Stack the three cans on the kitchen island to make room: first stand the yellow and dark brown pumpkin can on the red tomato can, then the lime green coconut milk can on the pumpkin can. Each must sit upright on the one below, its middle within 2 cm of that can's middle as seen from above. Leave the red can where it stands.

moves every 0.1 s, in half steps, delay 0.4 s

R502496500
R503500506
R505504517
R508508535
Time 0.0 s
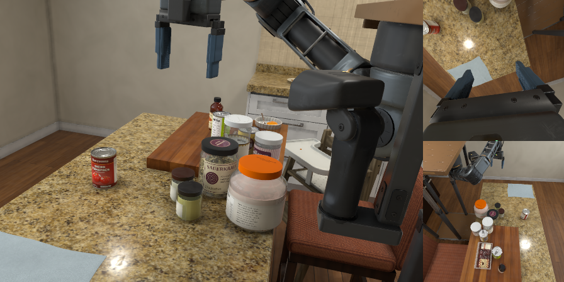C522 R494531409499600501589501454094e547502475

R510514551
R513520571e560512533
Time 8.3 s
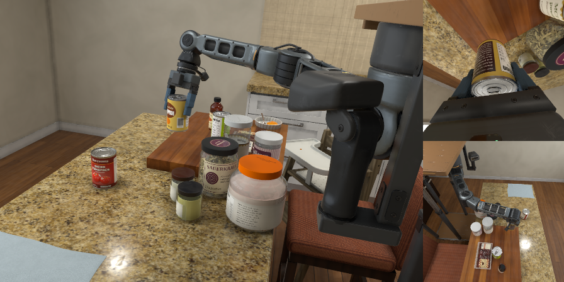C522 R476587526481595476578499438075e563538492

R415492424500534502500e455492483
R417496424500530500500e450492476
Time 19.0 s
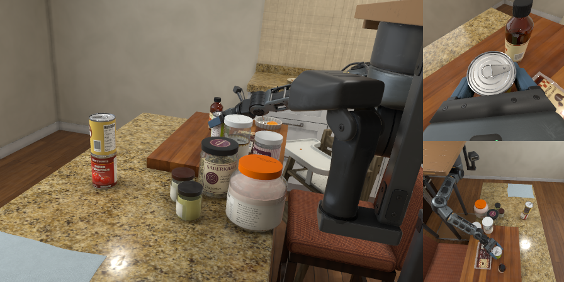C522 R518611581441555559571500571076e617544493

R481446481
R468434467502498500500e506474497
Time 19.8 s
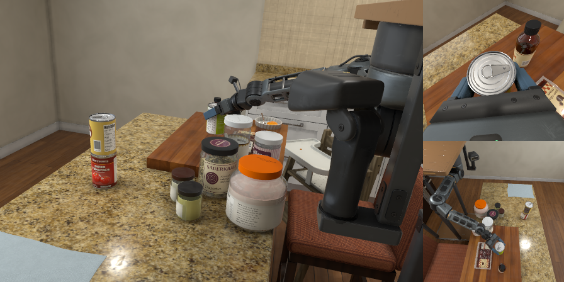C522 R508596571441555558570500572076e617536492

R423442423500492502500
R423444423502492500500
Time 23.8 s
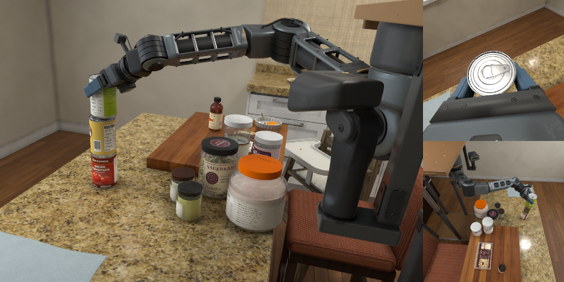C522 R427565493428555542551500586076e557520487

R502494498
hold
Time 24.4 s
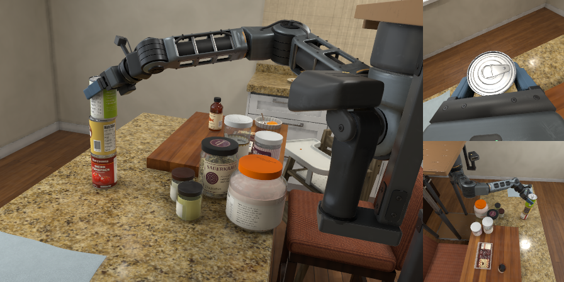C522 R427566493428555542551500586076e557521487

R504496497500500500518
hold
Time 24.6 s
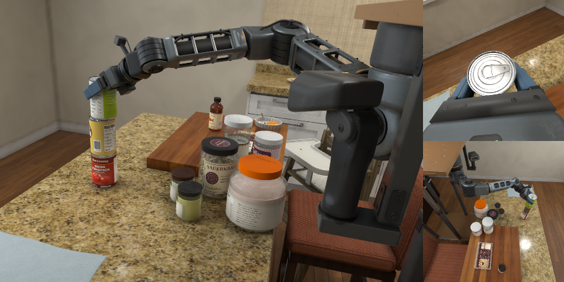C522 R427566493428555542551500586076e557521487

hold
R502496500
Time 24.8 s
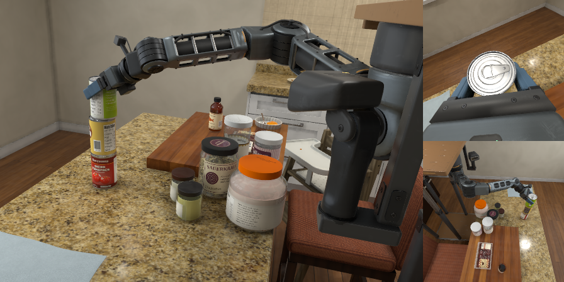C522 R427566493428555542551500586076e557521487

hold
hold
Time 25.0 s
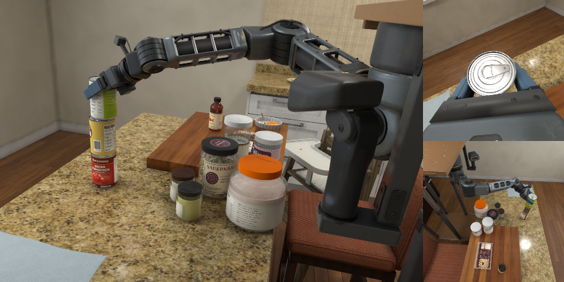C522 R427566493428555542551500586076e557521487

R502494498
R502482498
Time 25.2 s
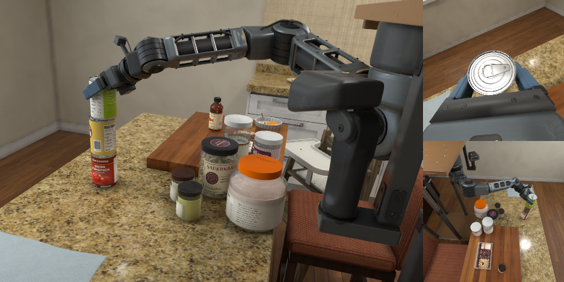C522 R427566493428555542551500586091e557520487

R502466498
R504448497
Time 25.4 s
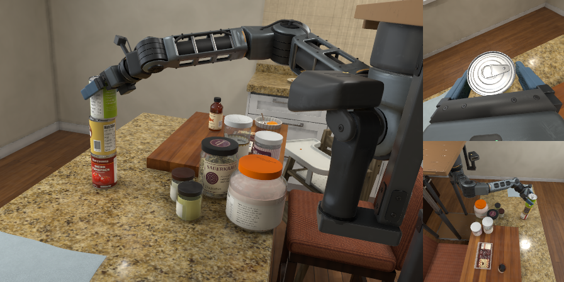C522 R427566493428555542551500586094e557521487

R504432499
R502418500e501478494
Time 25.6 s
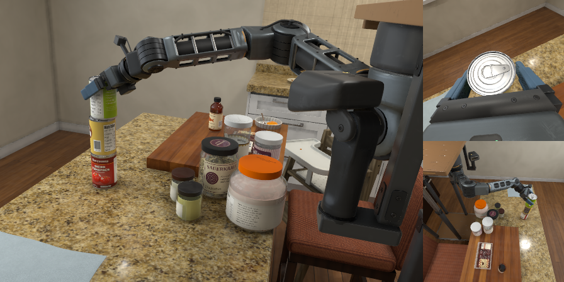C522 R427565493428555542551500586094e557520487

R502414498e501484496
R502420498e499490496
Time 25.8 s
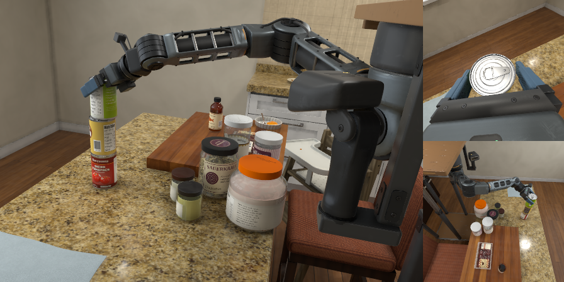C522 R427562493428555542551500586094e558517486

R502428498e496500499
R502442498e496502499
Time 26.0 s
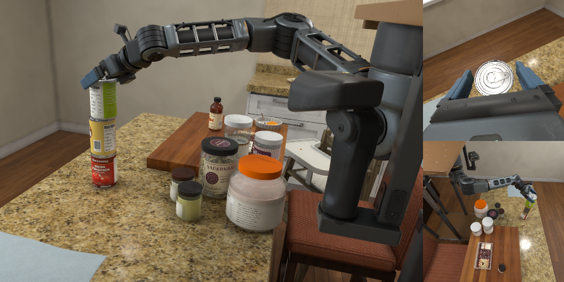C522 R427552493428555542551500586094e558514485

R502454498
R502466500
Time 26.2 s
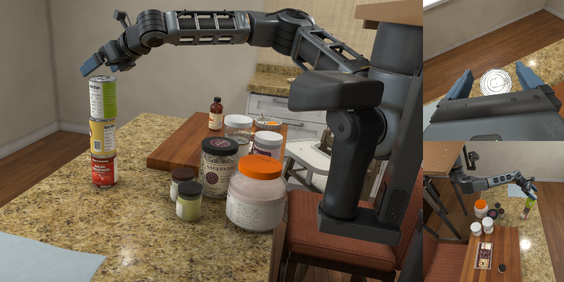C522 R427544493428555542551500586094e559513485

R502476498
hold
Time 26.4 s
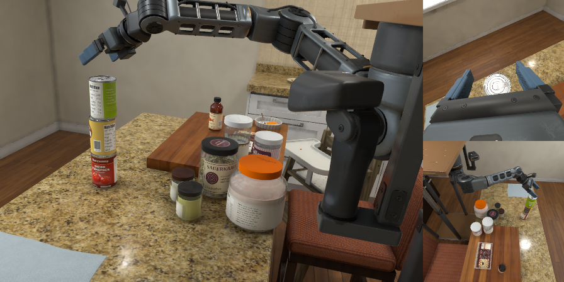C522 R427538493428555542551500586094e558513485

hold
hold
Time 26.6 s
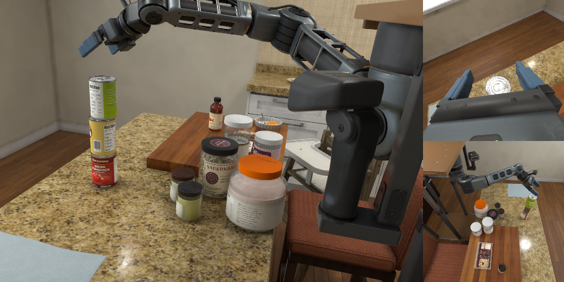C522 R427535493428555542551500586094e558512484

hold
hold
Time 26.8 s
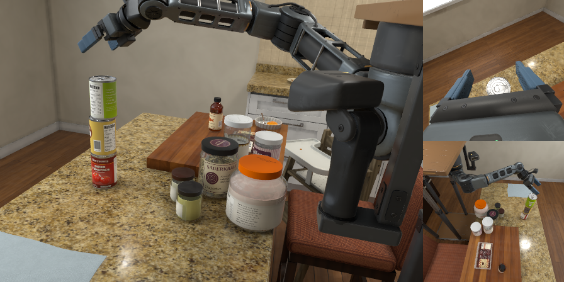C522 R427533493428555542551500586094e558511484

hold
hold
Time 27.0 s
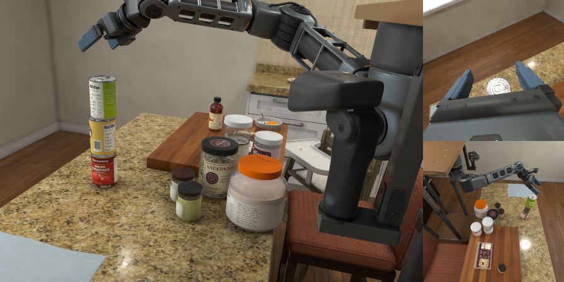C522 R427533493428555542551500586094e558511484

hold
hold
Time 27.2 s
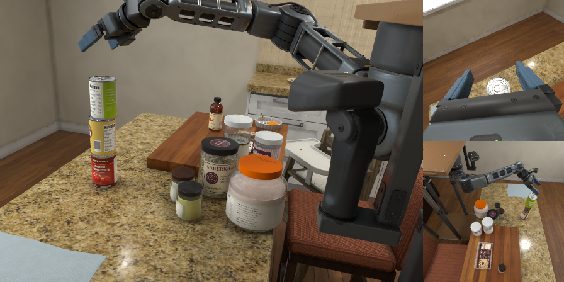C522 R427533493428555542551500586094e558511484

hold
hold
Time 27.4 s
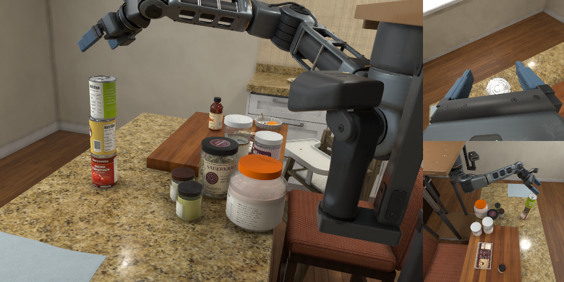C522 R427533493428555542551500586094e558511484

hold
hold
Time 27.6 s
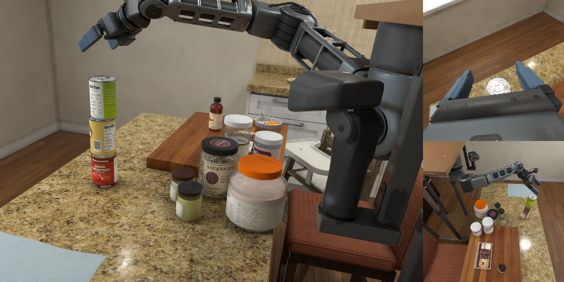C522 R427533493428555542551500586094e558511484

done
